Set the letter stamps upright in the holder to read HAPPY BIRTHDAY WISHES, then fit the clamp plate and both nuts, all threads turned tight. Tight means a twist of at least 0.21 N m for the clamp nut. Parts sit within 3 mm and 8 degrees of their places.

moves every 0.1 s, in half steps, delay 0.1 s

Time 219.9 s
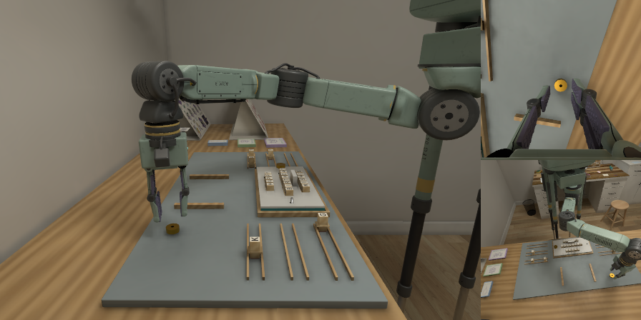C517 R464567386500600500401500483038e530514446

R500504502
R500510502
R500522502
R500534502
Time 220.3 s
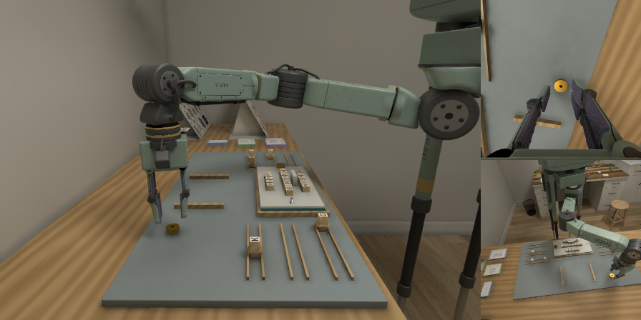C517 R464569386500600500401500483038e530514447

R500540502
R500536502
R500522500
hold
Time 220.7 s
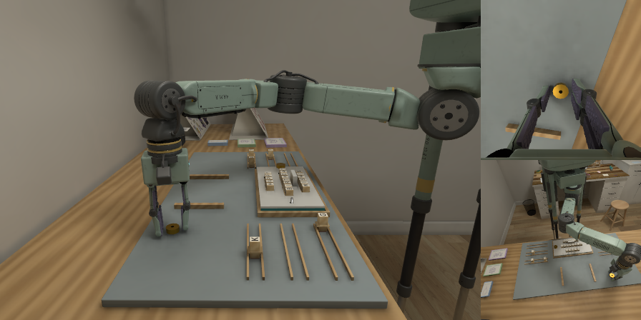C517 R464576386500600500401500483038e530518448

R500502500
R500500500500500500486
hold
hold
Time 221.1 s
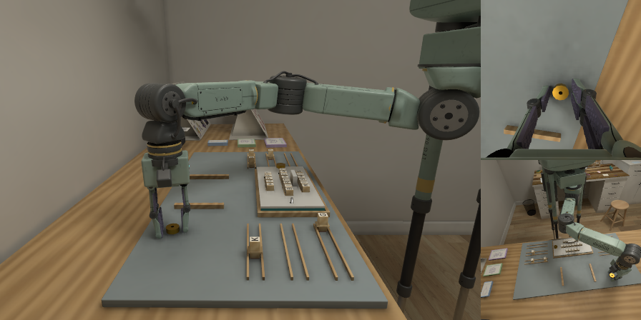C517 R464577386500600500401500483035e530518448

hold
R500500500500500500496
hold
hold
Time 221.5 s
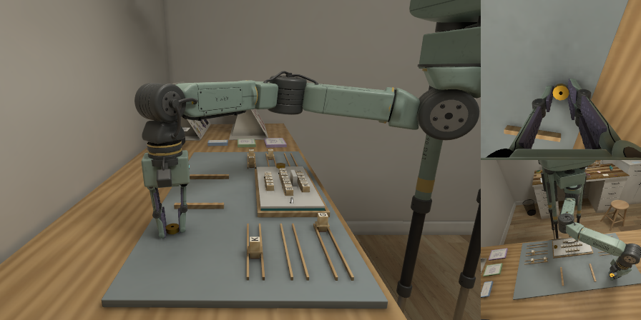C517 R464576386500600500401500483026e530518448

R500490500
R502476500500498500500
R513454504500486502500
R529440511500470502500
R556450519500444500500
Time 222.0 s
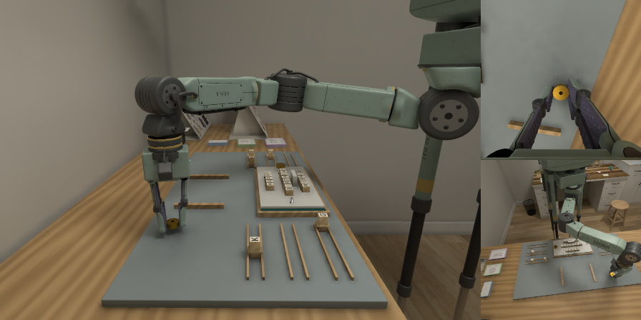C517 R465572386500600500402500479025e530516449

R579474525500420498500
R592492530500406498500
R598498533500400498500
R596502532500402498500
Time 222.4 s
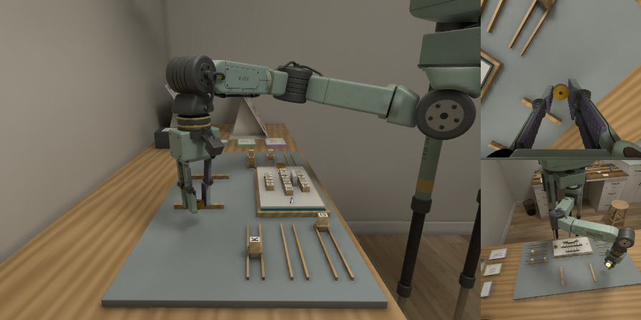C517 R480565391499600500426499433025e537512462

R598502533500398498500e540520565
R598500533501400496500e539524559
R598500533503400496500
R596502532502400498500
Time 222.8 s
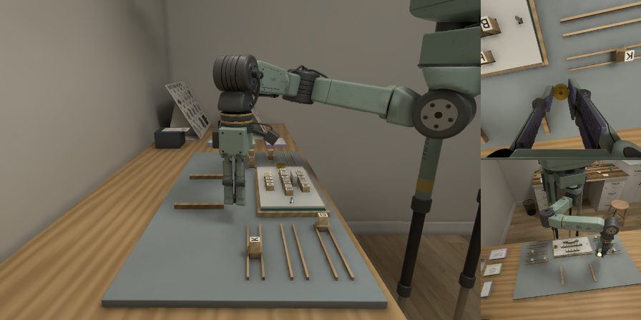C517 R500565398499600500487499401025e545516476

R594502530500400498500
R594502530500402498500
R584502528500412498500e546508542
R561504520500436498500e539482531
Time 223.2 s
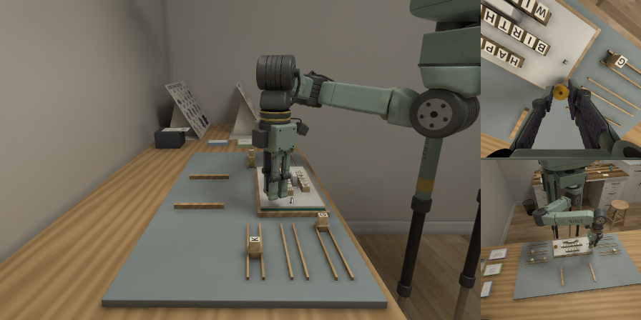C517 R520565404499600500555501416025e555520486

R536506512500462498500e525482518
R515504505500484498500e509492506
R504502501
hold
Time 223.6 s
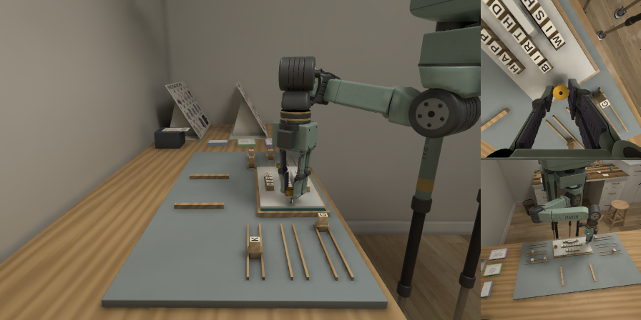C517 R529566407499600500579500438025e561517491

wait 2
R500502500
hold
R502506500
R502510500
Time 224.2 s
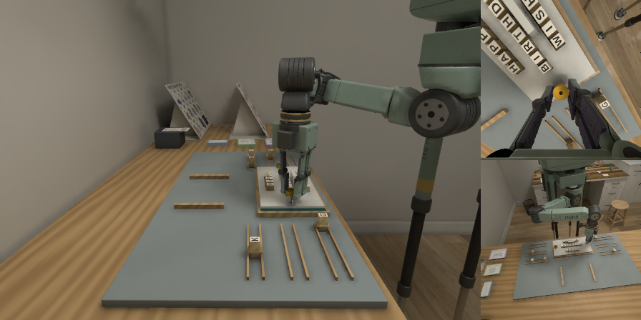C517 R529566407500600500579500438025e560518491

R500512500
R500510498
R500510498
R500510500
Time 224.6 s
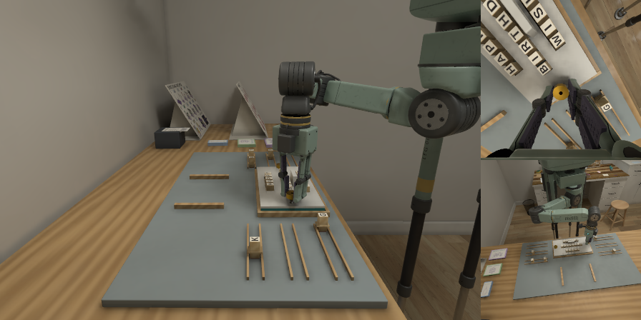C517 R529568407500600500579500438025e561519491

R500508500
R500504500
hold
hold
R500502500500532500500
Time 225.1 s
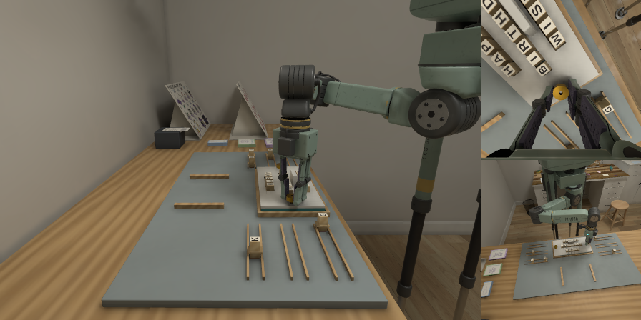C517 R529570407500600500579500438025e561519491

R500502500500564500500
R500504500500590500500
R500504500500608500500
R500504500500616500500
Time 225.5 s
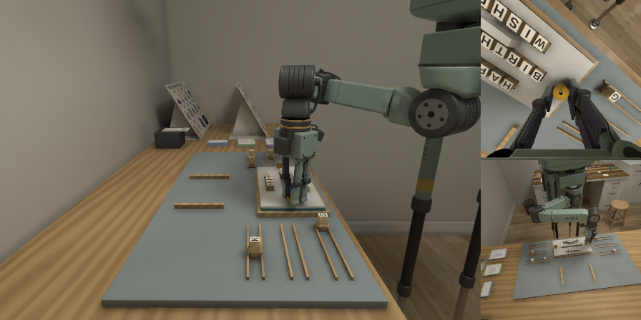C517 R529570407500600500550500414025e561517491

R500504500500618500500
R500504500498618500500
R500504500498616500500
R500504500500620500500
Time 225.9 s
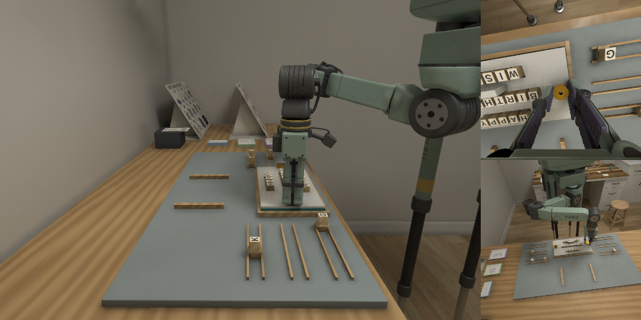C517 R529570407500600500471500404025e562511491

R500504500500618500500
R500504502500618500500
R500504502500618500500
R500504502500616500500
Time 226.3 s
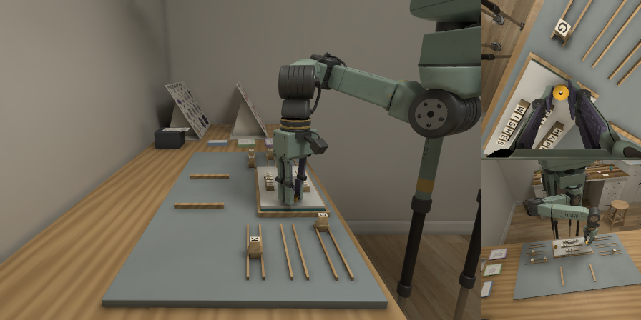C517 R529570407500600500409500458025e564504490

R500504500500618500500
R502504500500616500500e504486499
R502504500500620500500e500500500
R502504502498616500500
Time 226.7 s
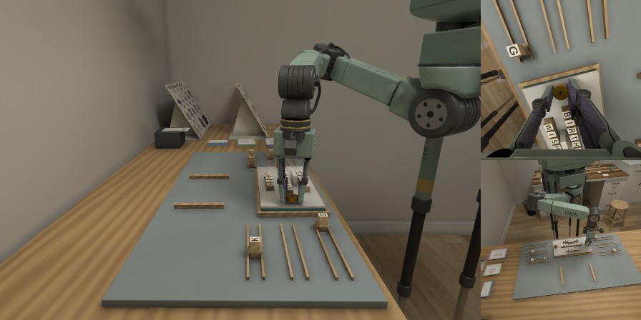C517 R529570407499600500408499539025e565498489

R502504500498616498500e500504502
R502504500500618498500e498504502
R500504500500618498500e498498498
R502504500500616500500e500506502
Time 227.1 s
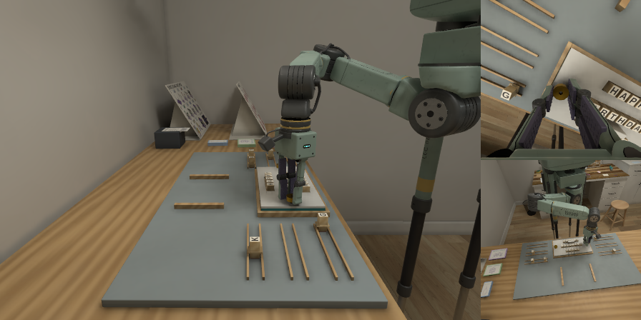C517 R529570407500600500467500594025e565498489

R500504500500616500500
R500504500498616498500e500504502
R500504500498618500500e498510502
R500504500500618500500
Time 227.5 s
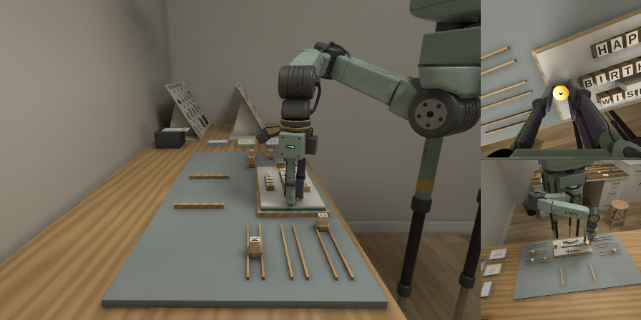C517 R529570407500600500546500589025e565498489

R500504500500614500500e500502502
R500504500500602500500e498510502
R500504500498582500500
R500504500498550500500
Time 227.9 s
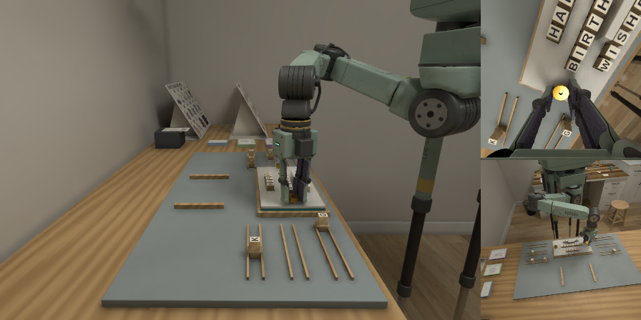C517 R529570407500600500596500529025e565498489

hold
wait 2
R500500500
hold
hold
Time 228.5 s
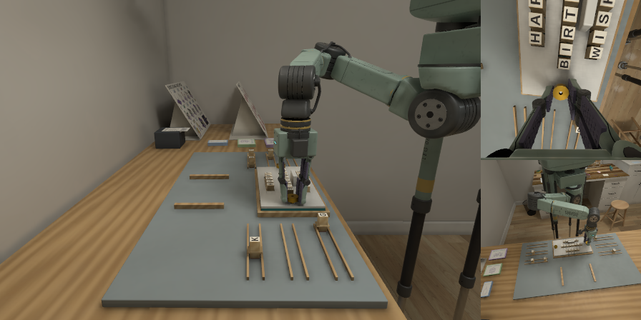C517 R529570407500600500600500508025e566497489

hold
R500500500500500500510
R500500500500500500508
hold
hold
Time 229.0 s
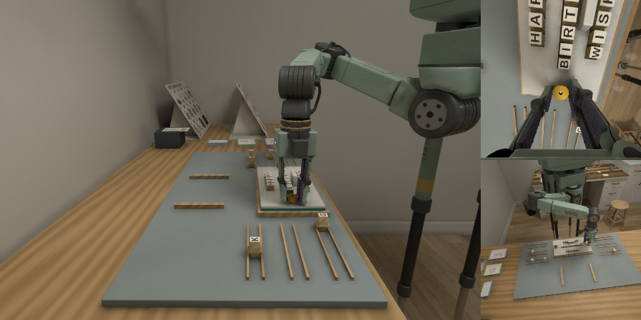C517 R529570407499600500600501508033e566497489

R500502500500488500500
R500502500500458500500
R500502500500426500500
R500502498500400500500
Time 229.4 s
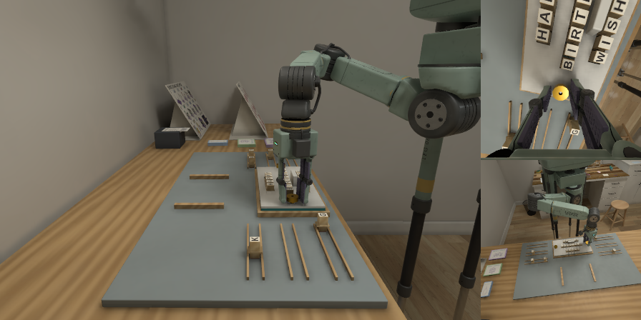C517 R529570407500600500596501527034e566498490

R500500498502390500500
R500500498502386500500e487538504
R500500500500384500500
R500500500500386500500
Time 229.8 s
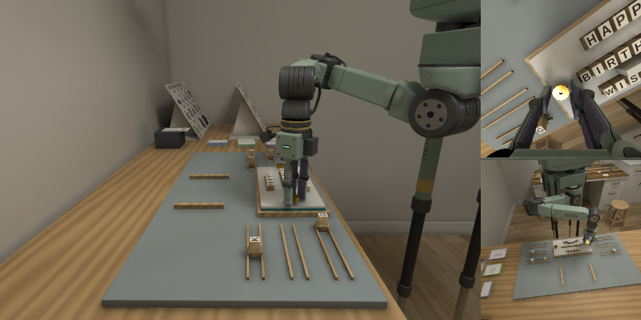C517 R529570407500600500550500587034e564505491

R500500500500384500500
R500500500500384500500
R500500500500382500500
R500500500500384500500e492536501
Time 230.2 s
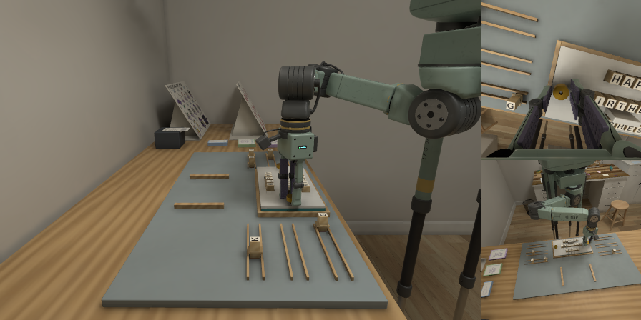C517 R529570407500600500469500595034e562512491

R502500500500386500500
R500500500500384500500
R500500500502384502500
R500500500500382502500
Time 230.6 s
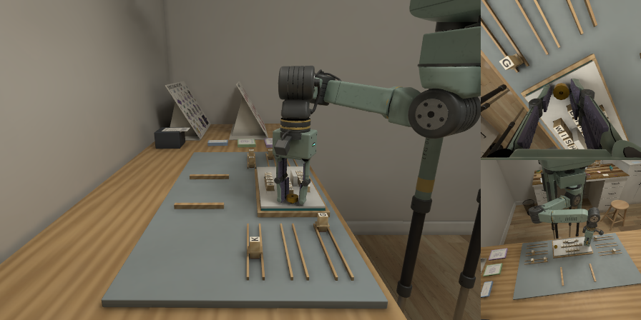C517 R529570407500600500409500542034e561518491

R500500500500382500500
R500500500500386500500e498504498
R500500500502384500500e502488502
R500500502502384500500
